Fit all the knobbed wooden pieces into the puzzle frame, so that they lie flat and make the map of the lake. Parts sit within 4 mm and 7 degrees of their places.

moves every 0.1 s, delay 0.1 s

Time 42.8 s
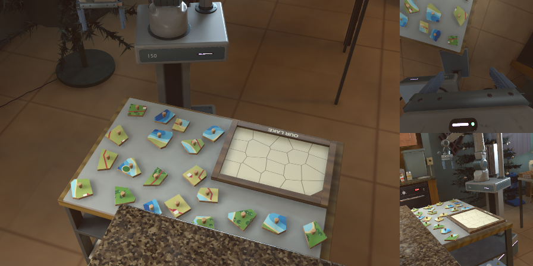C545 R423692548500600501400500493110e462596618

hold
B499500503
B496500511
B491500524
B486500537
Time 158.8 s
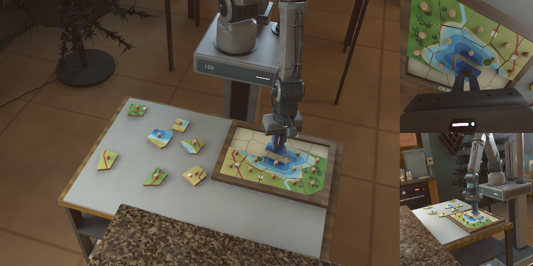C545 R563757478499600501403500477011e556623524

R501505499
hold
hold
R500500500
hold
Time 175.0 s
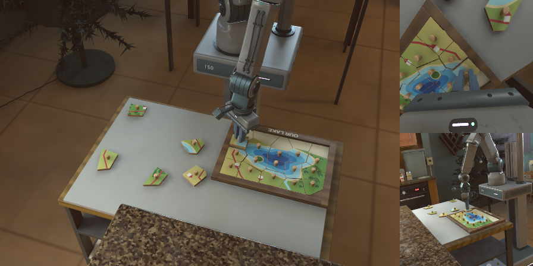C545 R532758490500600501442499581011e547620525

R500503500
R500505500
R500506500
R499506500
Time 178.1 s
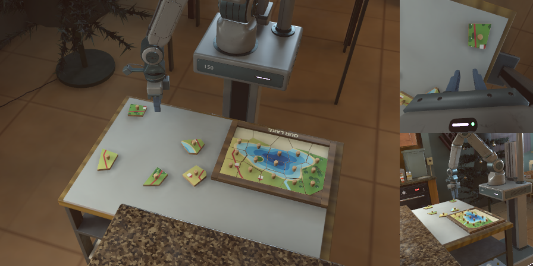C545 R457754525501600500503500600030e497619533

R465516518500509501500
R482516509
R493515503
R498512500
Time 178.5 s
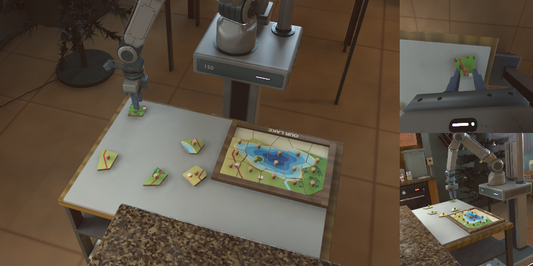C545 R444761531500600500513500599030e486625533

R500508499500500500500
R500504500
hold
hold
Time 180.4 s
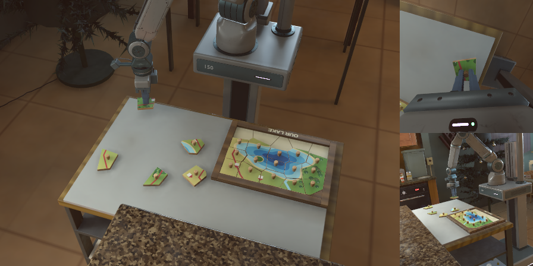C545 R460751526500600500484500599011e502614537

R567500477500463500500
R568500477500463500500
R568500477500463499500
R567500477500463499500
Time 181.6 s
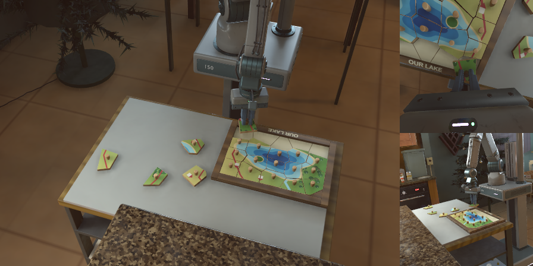C545 R545751500500600501403500477011e547612535

R567500477500463500500
R568500478500463499500
R567502478499463499500
R563505478499464499500
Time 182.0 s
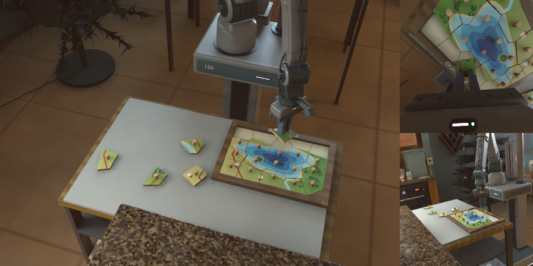C545 R574751491500600501429501429011e558617532

R554510481500470500500
R540513486500478500500
R523513493500487500500
R509509497
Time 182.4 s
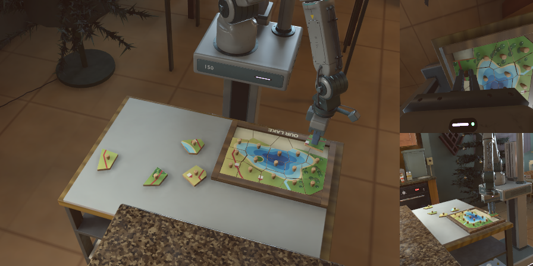C545 R594756485500600501462501407011e566626526

R501505499500499499500
R500502499
hold
hold
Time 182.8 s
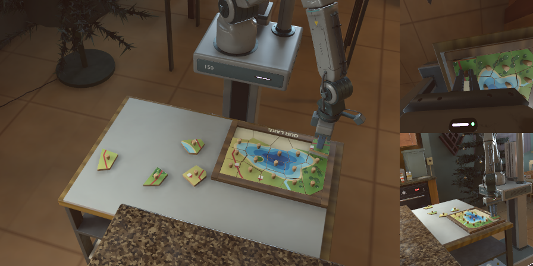C545 R595758484500600501464501407011e566627525

hold
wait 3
R499501500
R499502500
R499503500
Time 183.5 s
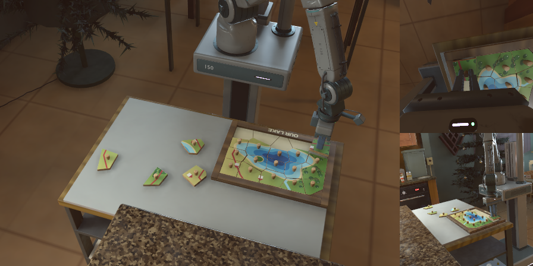C545 R595758484500600501464501407011e566627525

R500504500
R500504500
R500505501
R500505501
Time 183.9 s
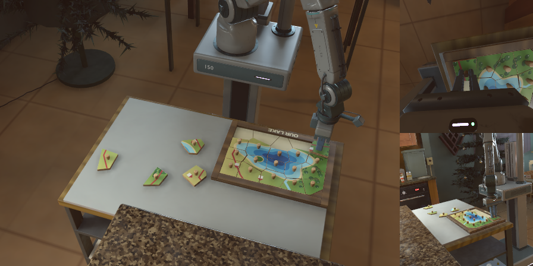C545 R595760484500600501464501407011e567628524

R500505500
R500504500
R500502500
hold
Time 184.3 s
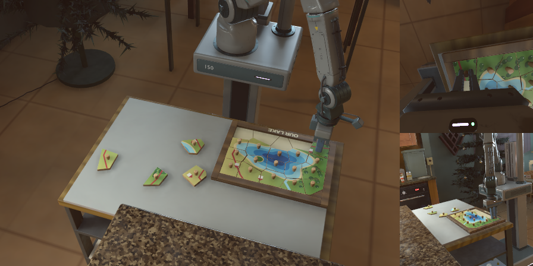C545 R595762484500600501464501407011e567629523

hold
R500500500499500500519
hold
hold
hold
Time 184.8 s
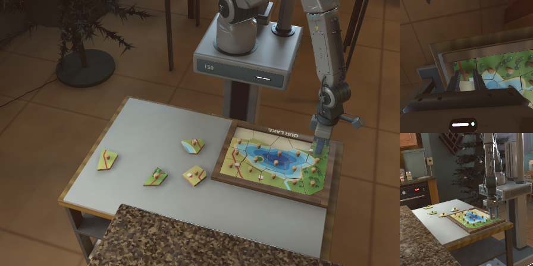C545 R595762484500600500464500407030e567629524

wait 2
R500496500
R499491500
R494485499
R487483498
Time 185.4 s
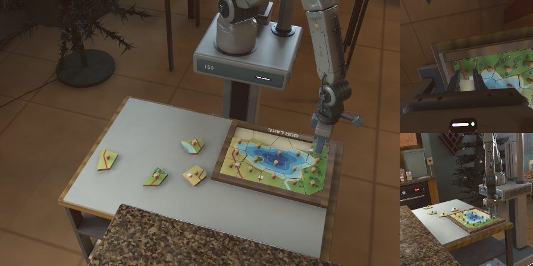C545 R595758484500600500464500407030e566627525

R470485494501501500500
R454489491
R442494488500501500500e470491497
R437498487500501500500e468494495
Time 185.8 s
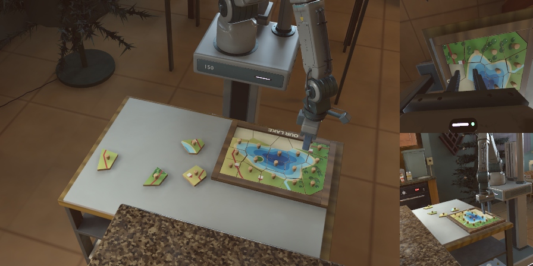C545 R577753480501600501463501407030e555622525

R436499487500501501500e465497493
R435500487500502501500e462498493
R435500487e462500493
R435500487500501500500e463502494
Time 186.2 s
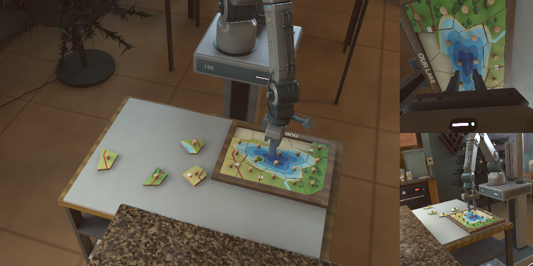C545 R547753473500600501461501408030e539621522

R435500487500501500500
R435500487
R436500487500501500500
R435500486
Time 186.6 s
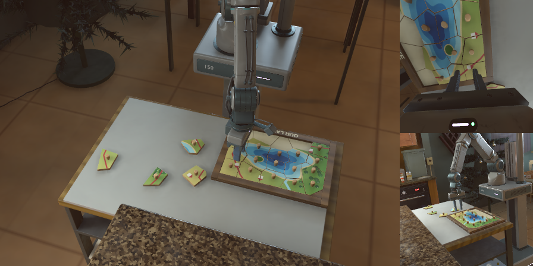C545 R520753467501600501460501408030e523623519

R435500487500501500500
R436499487
R436500487500502501500
R436501487
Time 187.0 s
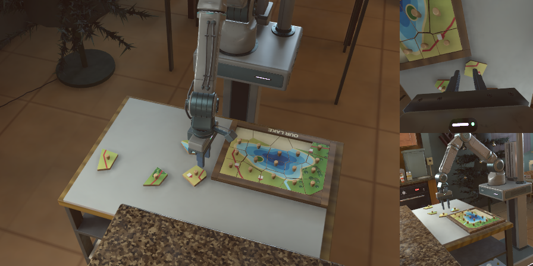C545 R497753461501600501459501409030e508628518

R436505487
R439508488499501500500
R450513490
R465515493
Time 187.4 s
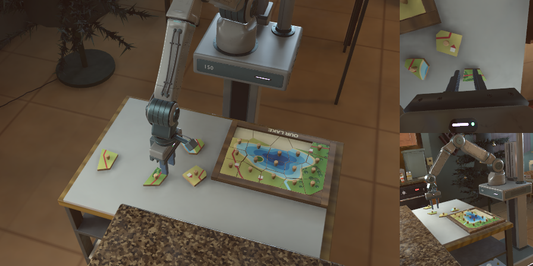C545 R472757455501600500457501410030e494638516

R482516496
R493515498
R498512500
R500509501
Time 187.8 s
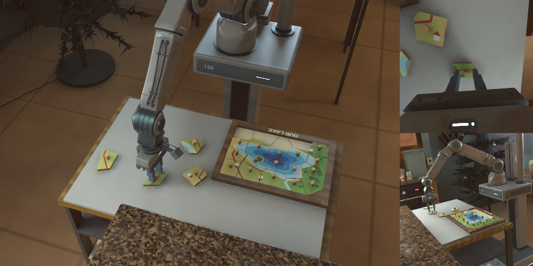C545 R467763454501600500457501410030e490643514

hold
hold
hold
R500500500500500500470
hold
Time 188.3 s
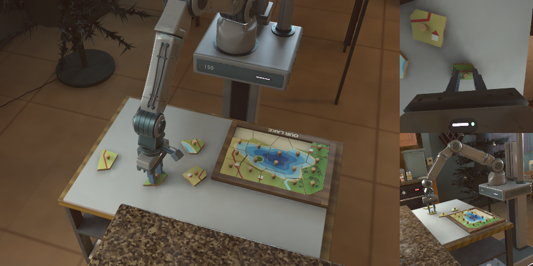C545 R467764454501600500457500410030e490644514

hold
hold
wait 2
R500494500e505496500
R501486500
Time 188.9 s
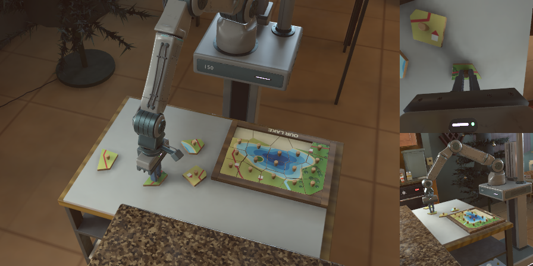C545 R467762454501600500457500410011e491643514

R506478501500502500500
R513474503500505500500
R529476508500510500500
R544482513500515500500
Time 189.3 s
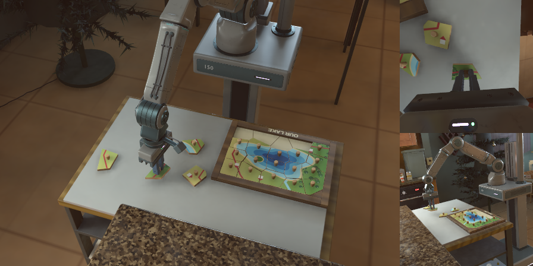C545 R473754456500600500450500413011e497635517

R556490516501519500500
R561496517501521500500
R563500518500521500500
R564500518500521499500
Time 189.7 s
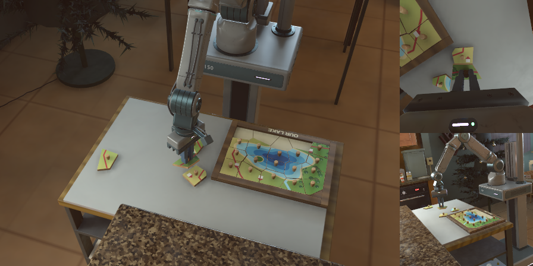C545 R497751464500600500428500431011e513625519

R564500518500522499500
R563500518500522500500
R563500518500522500500
R563499518500522500500
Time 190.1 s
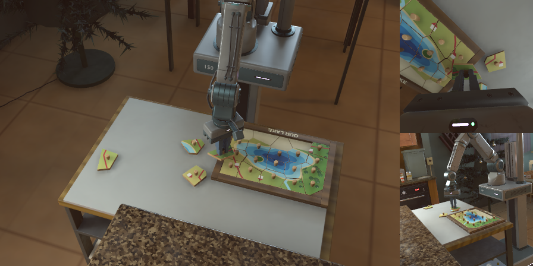C545 R524751472500600500410500457011e531620523

R563500518500521500500
R564500518500521500500
R564500518501521499500
R563500518501522499500e546499516
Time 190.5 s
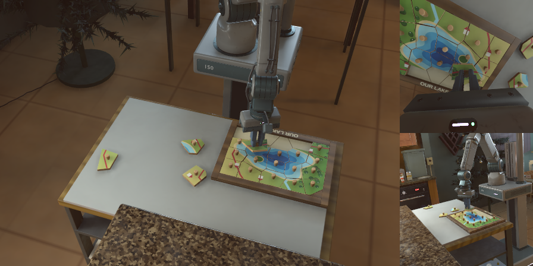C545 R551751481499600500401499487011e549618528

R562502518500522499500e547502516
R561505518500521500500e544505516
R551510515500517500500
R538514511500513500500
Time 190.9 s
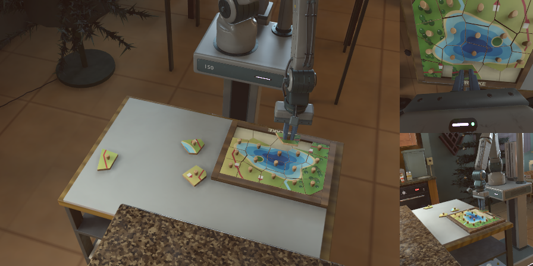C545 R575753489499600500401499517011e568620534

R522513506500508499500
R509509503
R502505500
R499503500500500500500
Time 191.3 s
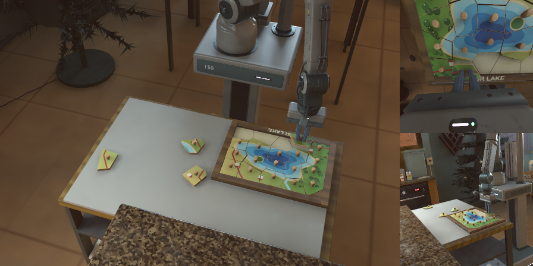C545 R581757490500600500403500524011e572623534

hold
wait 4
R500500500
R500502500
R500503500500500501500
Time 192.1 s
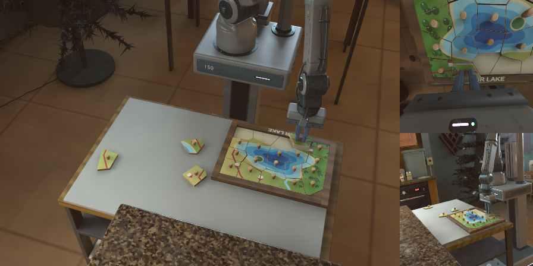C545 R581758490500600500403500524011e572623533

R499504500
R500505500
R500506500
R501505500
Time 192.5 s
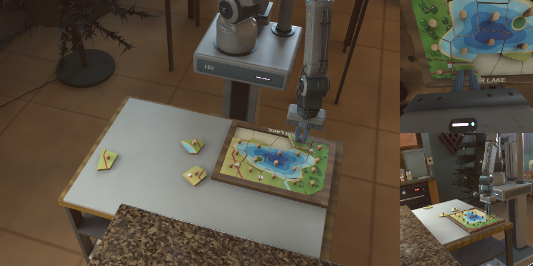C545 R581760490499600500403499524011e573625532

R501505501
hold
hold
hold
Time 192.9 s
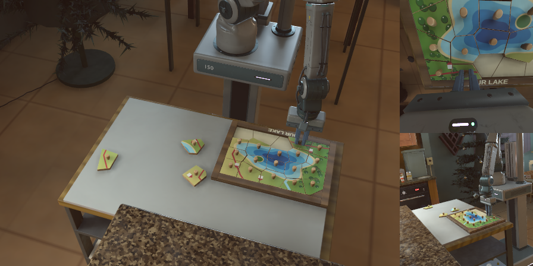C545 R581762490499600500403499524011e573625532

R500500500500500500519
hold
hold
hold
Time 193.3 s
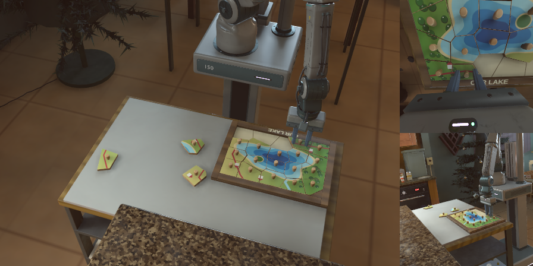C545 R581762490499600500403499524030e574625532

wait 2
R500495500
R499490500
R495485501
R487483501
R471484500
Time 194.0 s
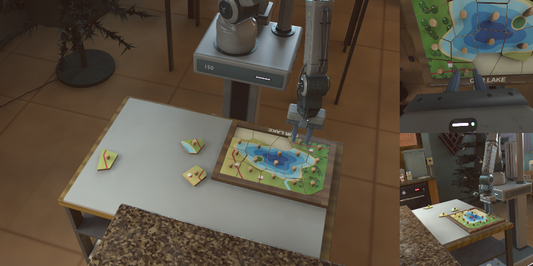C545 R579756491499600500403499524030e571622535

R455488500500499500500
R444493501
R439497501500498499500
R437500501
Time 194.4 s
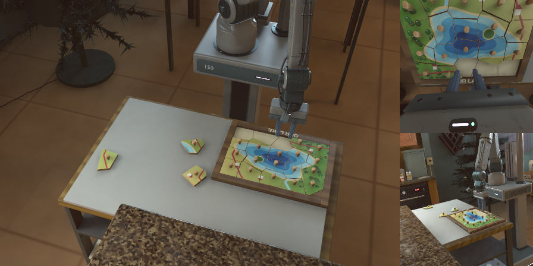C545 R560753490499600500403499523030e557617532

R437501501500499500500
R438500501500499501500
R438500502501498500500
R437500501
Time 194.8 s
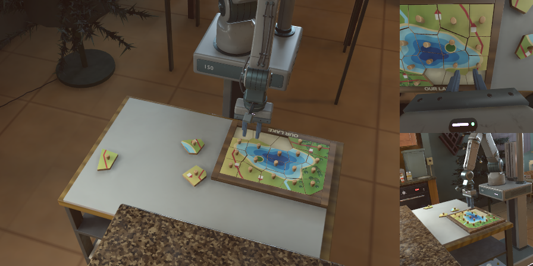C545 R534753490500600500402500520030e539615529

R436501501500499500500
R438504502
R441508501500499500500
R451513500
